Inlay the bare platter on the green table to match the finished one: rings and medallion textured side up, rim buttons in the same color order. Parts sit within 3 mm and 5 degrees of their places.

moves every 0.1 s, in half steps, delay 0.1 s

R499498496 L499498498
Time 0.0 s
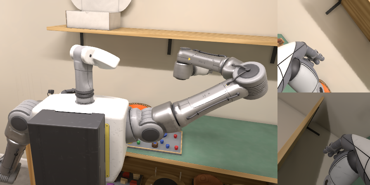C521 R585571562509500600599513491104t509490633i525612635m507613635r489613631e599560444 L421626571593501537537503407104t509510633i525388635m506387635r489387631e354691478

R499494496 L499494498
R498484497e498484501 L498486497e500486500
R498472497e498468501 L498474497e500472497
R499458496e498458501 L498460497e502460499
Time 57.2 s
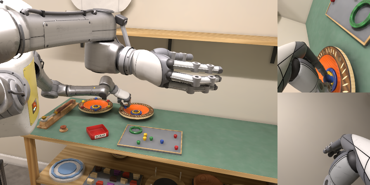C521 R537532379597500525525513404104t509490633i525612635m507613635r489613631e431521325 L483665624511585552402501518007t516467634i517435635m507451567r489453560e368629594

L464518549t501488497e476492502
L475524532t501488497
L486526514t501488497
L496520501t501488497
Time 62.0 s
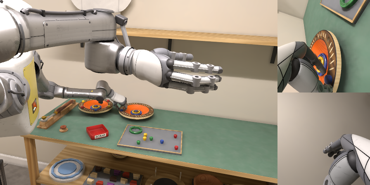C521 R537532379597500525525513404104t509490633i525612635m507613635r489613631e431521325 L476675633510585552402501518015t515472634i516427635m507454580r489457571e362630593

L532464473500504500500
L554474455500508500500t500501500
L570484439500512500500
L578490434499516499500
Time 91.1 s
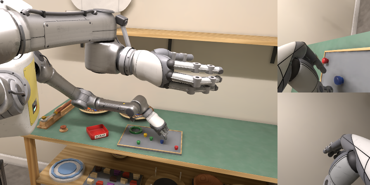C521 R537532378597500525525513404104t509490633i525612635m507613635r489613631e431521325 L541675545541586530437503578019t514474634i517425636m507453580r489457571e421635572

hold
hold
L497510500
L497522500
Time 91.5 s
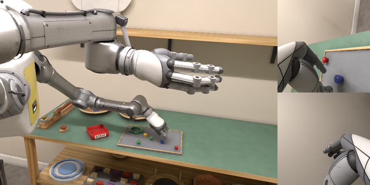C521 R537532378597500525525513404104t509490633i525612635m507613635r489613631e431521325 L541675546542586530437504578019t514474634i517425636m507453580r489457571e421635572

L497528500
L497524500
L497520500
L497516503
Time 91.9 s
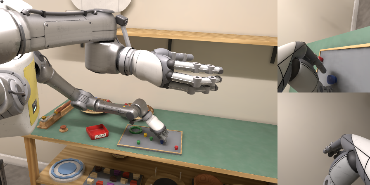C521 R537532378597500525525513404104t509490633i525612635m507613635r489613631e431521325 L541681546541586530437503578019t514474634i517425636m507453580r489457571e421636571

L497508503
hold
L497498500500498500500
Lt500496500i499505499
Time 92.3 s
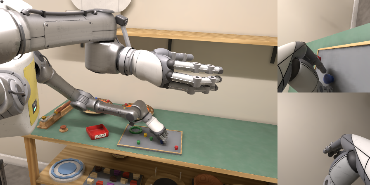C521 R537532378597500525525513404104t509490633i525612635m507613635r489613631e431521325 L541683546541586530437503578019t514474634i517425636m507453580r489457571e421637570

Lt501495500i500506499
Lt501495500i500506500
Lt501496500i500504500
Lt501496500i500504500
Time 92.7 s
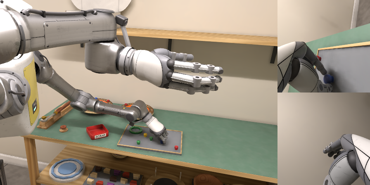C521 R537532378597500525525513404104t509490633i525612635m507613635r489613631e431521325 L541683546541586530436503577011t515469634i517431636m507453580r489457571e421637570

Li500505500
Lt500501500i500501500
Lt500496499i500504499
Lt500491497i501508497m500500497r500500497
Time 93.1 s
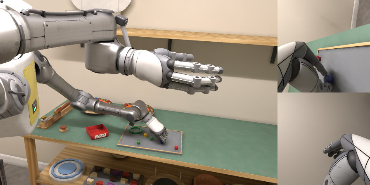C521 R537532378597500525525513404104t509490633i525612635m507613635r489613631e431521325 L541683546541586530436503577009t515468634i517433636m507453580r489457571e421637570

Lt501488497i502510497
Lt501489497i502510497m500500496r500500497
Lt501489497i502511497m500500497r500500497
Lt501489497m500500497r500500497
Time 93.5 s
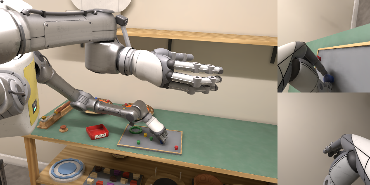C521 R537532378597500525525513404104t509490633i525612635m507613635r489613631e431521325 L541683546541586530436503577006t516466634i517434635m507453576r489457568e421637570

Lt501489497m500500497r500500497
Lt501489497m500500497r500499497
L499490501t501489497m500500497r500499497
L499472501t501489497m500500497r500499497
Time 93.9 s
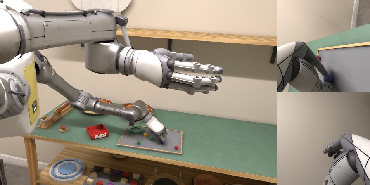C521 R537532378597500525525513404104t509490633i525612635m507613635r489613631e431521325 L541683546541586530436503577006t516466634i517434636m507453572r489456564e421637570

L497450506
L496434516500498500500t501489497m500499497r500499498
L494430541500494500500
L491440569500488500500
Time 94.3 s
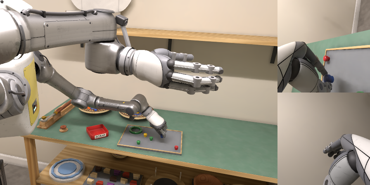C521 R537532378597500525525513404104t509490633i525612635m507613635r489613631e431521325 L541672548541586531436503576007t516466634i517434636m507452569r489455561e421634573

L487458594500486500500t501489497m500499499r500499500
L486474603500484500500
L486484606500482500500
L486492606500480500500
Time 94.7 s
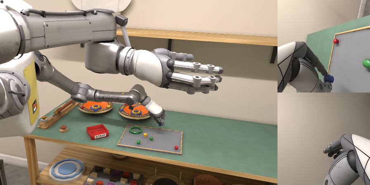C521 R537532378597500525525513404104t509490633i525612635m507613635r489613631e431521325 L538664567537586535428503569007t516466634i517434636m507451567r489454560e418629581

L486496606500480500500
L486498606500480500500e489492514
L486498606500478500500e492492511
L486498606501478499500
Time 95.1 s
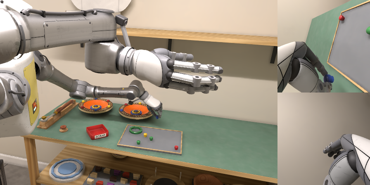C521 R537532378597500525525513404104t509490633i525612635m507613635r489613631e431521325 L536664590532586539418504558007t516466634i517434636m507451567r489454560e414626586

L486498606501480499500
L486500606501480499500
L486498606503480500500
L486498603501482501500
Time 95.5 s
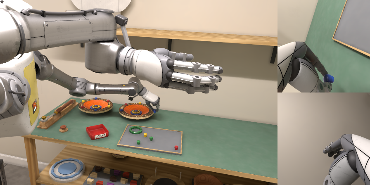C521 R537532379597500525525513404104t509490633i525612635m507613635r489613631e431521325 L533664613526586544411504545007t516466634i517434636m507451567r489454560e412623590

L486498603500486500500
L487500599501488499500
L489502589501490499500
L489506578
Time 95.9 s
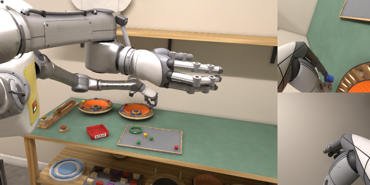C521 R537532379597500525525513404104t509490633i525612635m507613635r489613631e431521325 L531665635521586546407504536007t516466634i517434636m507451567r489454560e415617593

L490510565
L490516551
L493522533
L496524516
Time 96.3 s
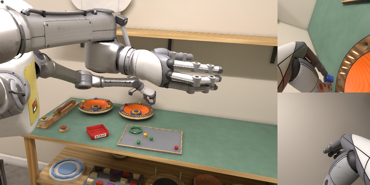C521 R537532379597500525525513404104t509490633i525612635m507613635r489613631e431521325 L529668648521586546406504534007t516466634i517434636m507451567r489454560e419612593

L497518503
L497508497
hold
hold
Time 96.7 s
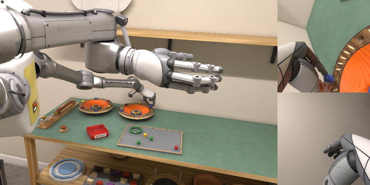C521 R537532379597500525525513404104t509490633i525612635m507613635r489613631e431521325 L529671649521586547406504534007t516466634i517434636m507451567r489454560e422612592

hold
hold
hold
L499498496
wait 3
L496502499500500497500
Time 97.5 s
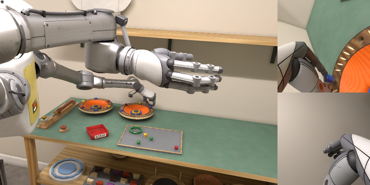C521 R537532379597500525525513404104t509490633i525612635m507613635r489613631e431521325 L529672649521586547406504534007t516466634i517434636m507451567r489454560e422612592

L496508499498498493500
L496510499
L496508499499500499500
L497504497
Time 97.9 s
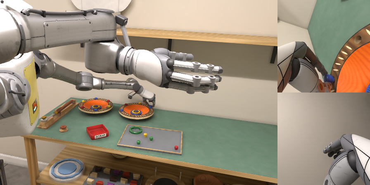C521 R537532379597500525525513404104t509490633i525612635m507613635r489613631e431521325 L529674649523586546406507534007t516466634i517434636m507451567r489454560e421614591

L497506497
L496506499
L496506499
L497502500
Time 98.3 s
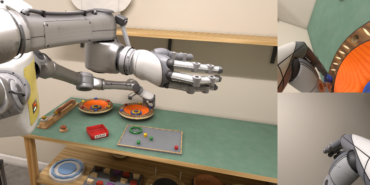C521 R537532379597500525525513404104t509490633i525612635m507613635r489613631e431521325 L529675649523586546406507534007t516466634i517434636m507451567r489454560e422614591

hold
hold
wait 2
Lt501495499i500506498
L497498497t500501500i500501500
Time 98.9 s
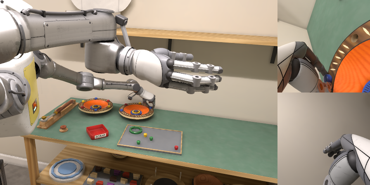C521 R537532379597500525525513404104t509490633i525612635m507613635r489613631e431521325 L529675649523586546406507534007t516466634i517434636m507451567r489454560e422614590

Li500499500
hold
Lt500501500i500499500
Li500499500
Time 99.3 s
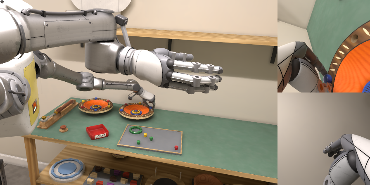C521 R537532379597500525525513404104t509490633i525612635m507613635r489613631e431521325 L529675649523586546406507534010t516468634i517433636m507451567r489454560e422614590

Lt499505500i500496500
hold
Lt499505500i500498500
hold
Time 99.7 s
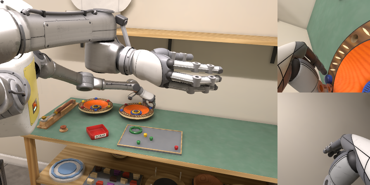C521 R537532379597500525525513404104t509490633i525612635m507613635r489613631e431521325 L529675649523586546406507534014t515471634i517429636m507451567r489454560e422614590

hold
hold
L496478499t500503500i500497500m500501503r500501502
L498460493t499504500m500501506r500502505
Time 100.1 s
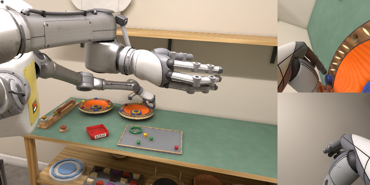C521 R537532379597500525525513404104t509490633i525612635m507613635r489613631e431521325 L529675649523586546406507534017t515473634i517429636m507451567r489454561e422614590

L507456467501504499500t499502501i499496500m500501506r500501506
L514466433500508500500t500499501m500500507r500501506
L520478408500514500500t500498500m500500502r500501505
L525488394500518500500m500500502r500501504
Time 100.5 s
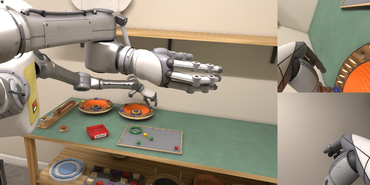C521 R537532379597500525525513404104t509490633i525612635m507613635r489613631e431521325 L531668640524586545407506537021t514475635i516424636m507452576r489456568e417615593

L526496389500522500500m500500502
L528498388500526500500
L525498388501528499500m499500502
L524498389501528499500m499500502
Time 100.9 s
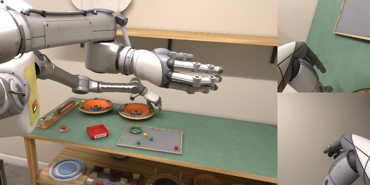C521 R537532379597500525525513404104t509490633i525612635m507613635r489613631e431521325 L537667616531585542415506552020t515474634i516424636m507453578r489457571e416619590

L524500389500530500500m500500502
L526498389500532500500m500500502
L526498389500532500500
L526498389501530501500
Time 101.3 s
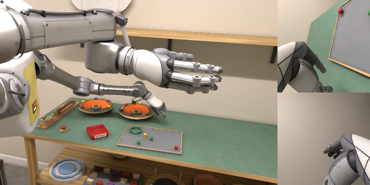C521 R537532378597500525525513404104t509490633i525612635m507613635r489613631e431521325 L543667593540585535428505569020t515474634i516424636m507453580r489457571e419621587

L525498391501530501500
L527496392500530500500
L525498391499528501500
L525498391499524501500
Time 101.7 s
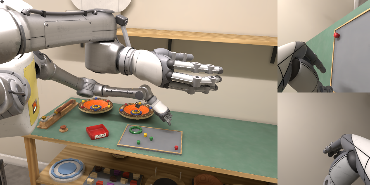C521 R537532378597500525525513404104t509490633i525612635m507613635r489613631e431521325 L550667569546584527445504583020t515474634i516424636m507453580r489457571e426621583

L525500394500522500500
L525502396500518500500
L521506403500512500500
L520508413500506500500
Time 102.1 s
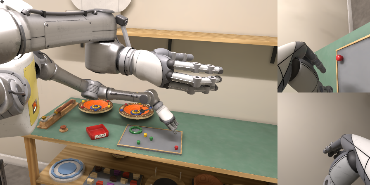C521 R537532378597500525525513404104t509490633i525612635m507613635r489613631e431521325 L556668546549585520457503590020t515474634i516424636m507453580r489457571e435621574

L516516429
L513520446499502499500
L505528469
L500528489
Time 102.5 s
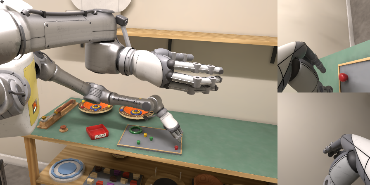C521 R537532378597500525525513404104t509490633i525612635m507613635r489613631e431521325 L560672532550585519460504591020t515474634i516424636m507453580r489457571e441623565

L497518497
hold
L496498501
L496498501
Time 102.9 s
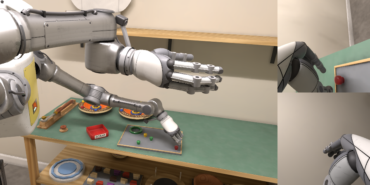C521 R537532378597500525525513404104t509490633i525612635m507613635r489613631e431521325 L560675531550585518460504591020t515474634i516424636m507453580r489457571e441624563

hold
hold
L497498503
L496498504
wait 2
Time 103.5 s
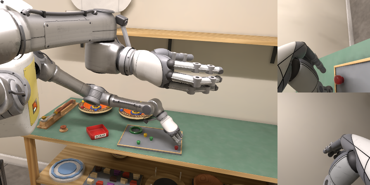C521 R537532378597500525525513404104t509490633i525612635m507613635r489613631e431521325 L559675531550585519460504591020t515474634i516424636m507453580r489457571e441624563

hold
L499508501
L499520501
L497528500
L497526500
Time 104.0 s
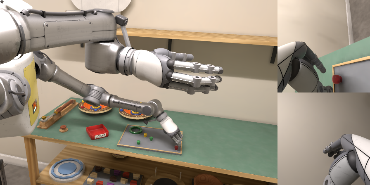C521 R537532378597500525525513404104t509490633i525612635m507613635r489613631e431521325 L560677532550585519460504591020t515474634i516424636m507453580r489457571e441625562

L497522500
L496516501
hold
L496500501
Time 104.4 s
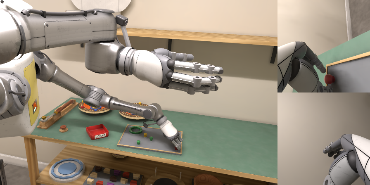C521 R537532378597500525525513404104t509490633i525612635m507613635r489613631e431521325 L560683532550585518460504591020t515474634i516424636m507453580r489457571e441626560

L497498500t500499500i500504499
Lt501496500i500507499
Li500506500
Lt501496500i500504500
Lt500497500i500504500
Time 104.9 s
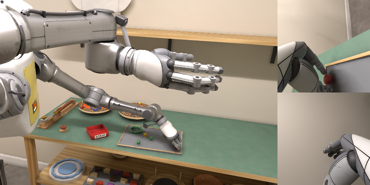C521 R537532378597500525525513404104t509490633i525612635m507613635r489613631e431521325 L559683532550585518460504591014t515471634i516429635m507453580r489457571e441626560

Lt500497500i500505500
Lt500497500
Lt501496500i501505500
Lt500498500i501504499
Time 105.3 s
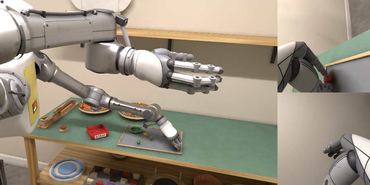C521 R537532378597500525525513404104t509490633i525612635m507613635r489613631e431521325 L559683531550585518460504591009t515468634i517433636m507453580r489457571e441626560

Lt500494498i501508497m500500498r500500498
Lt501489497i502511496m500500496r500500497
Lt501488497i501510497r500500497
Lt501487497m500500497r500500497
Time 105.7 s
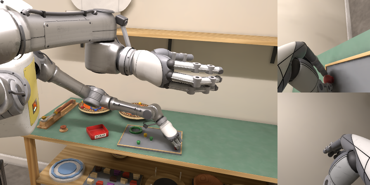C521 R537532378597500525525513404104t509490633i525612635m507613635r489613631e431521325 L559683532550585519460504591008t515468634i517436635m507453578r489457569e441626560

Lt501488497i501510497m500500497r500500497
Lt501489497m500500497r500500497
hold
Lt501489497m500500497r500499497
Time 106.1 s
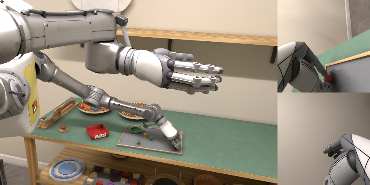C521 R537532378597500525525513404104t509490633i525612635m507613635r489613631e431521325 L559683532550585519460504591007t516467634i517435635m507452574r489456565e441626560

L497494503
L496478501t501489497m500500497r500499497
L497458503500498500500
L493438513500496500500t501489497m500500497r500499499
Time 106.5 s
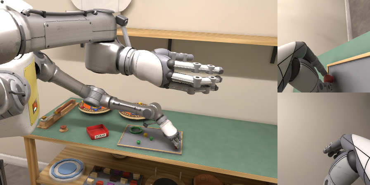C521 R537532378597500525525513404104t509490633i525612635m507613635r489613631e431521325 L559680532550585519459504591007t516467634i517435635m507452571r489455561e441626561

L486428529500492500500
L474436556500486500500t501489497m500499498r500498499
L465452580500482500500
L459470597500478500500
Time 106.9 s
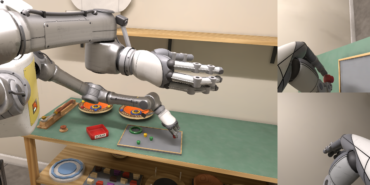C521 R537532378597500525525513404104t509490633i525612635m507613635r489613631e431521325 L556667540548585523453503588007t516467634i517435635m507451568r489454560e437624568

L456482603500476500500
L456492603500474500500
L456496603500474500500
L456498603500472500500e454512525
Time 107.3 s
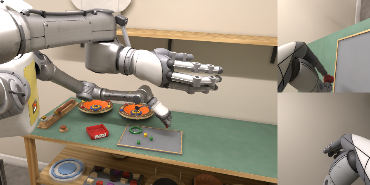C521 R537532378597500525525513404104t509490633i525612635m507613635r489613631e431521325 L547664561543585531438504578008t516467634i517435635m507451568r489453560e426625578

L458498604500472500500
L458500604500472500500t501489497
L456498603501472499500t501489497
L456500603501474499500t501489497
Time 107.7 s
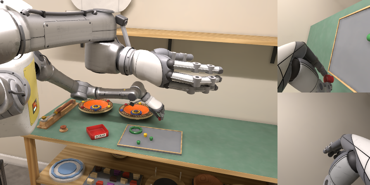C521 R537532378597500525525513404104t509490633i525612635m507613635r489613631e431521325 L538664584536585538423504564008t516467634i517435635m507451568r489453560e416627584

L458500601500476500500t501489497
L459500600501480501500t501489497
L459502594501484501500t501489497
L463506584500488500500t501489497
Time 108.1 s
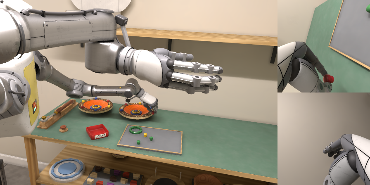C521 R537532379597500525525513404104t509490633i525612635m507613635r489613631e431521325 L529664605530585544414504551008t516467634i517435635m507451568r489453560e408626590

L467508574501492499500t501489497
L474516561t501489497
L480520547t501489497
L486524526t501489497
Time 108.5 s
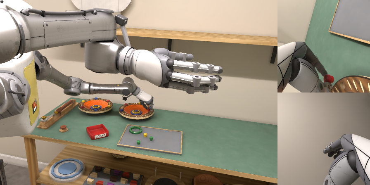C521 R537532379597500525525513404104t509490633i525612635m507613635r489613631e431521325 L523667620528585545412504547008t516467634i517435635m507451568r489453560e403623594

L493524510t501489497
L497516500t501489497
Lt501489497
Lt501489497
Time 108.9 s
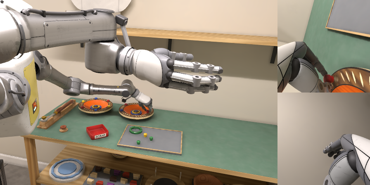C521 R537532379597500525525513404104t509490633i525612635m507613635r489613631e431521325 L522671622528585546412504547008t516467634i517435635m507451568r489453560e402624594

Lt501489497
Lt501489497
Lt501489497
L499500499t501489497
L499500496t501489497
Lt501489497
Lt501489497
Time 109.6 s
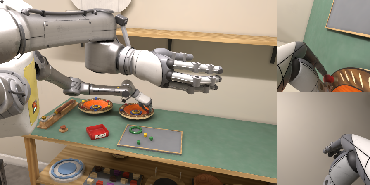C521 R537532379597500525525513404104t509490633i525612635m507613635r489613631e431521325 L522672622528585546412504547008t516467634i517435635m507451568r489453560e402624593

Lt501489497
Lt501489497
L499500501t501489497
L497506500t501489497
L497508500t501489497
L497508500t501489497
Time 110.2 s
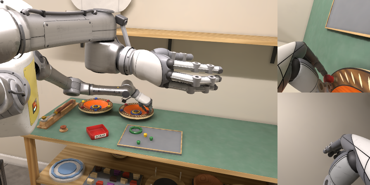C521 R537532379597500525525513404104t509490633i525612635m507613635r489613631e431521325 L522672622528585546412504547008t516467634i517435635m507451568r489453560e402624593

L499506499t501489497
L499506499t501489497
L499506499t501489497
L497506500t501489497
